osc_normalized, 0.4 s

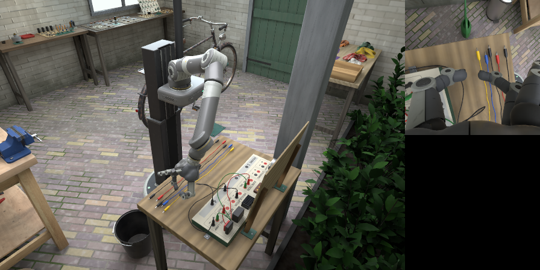R 445 -549 121, -22 -34 -91, -94 33 10, 22, tips 0 -24 158, 30 125 157, 0 21 160, -30 125 157. Base. Camera 973 -1177 1039, -43 68 -59, 84 54 1

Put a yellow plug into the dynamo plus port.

[-0.238, -0.153, -0.352, -0.183, 0.180, 0.268, 0.71, 0.000, 0.000, 0.000, 0.000, 0.000, 0.000, 0.000, 0.000, 0.000, 0.000, 0.000, 0.000, 0.000, 0.000, 0.000]
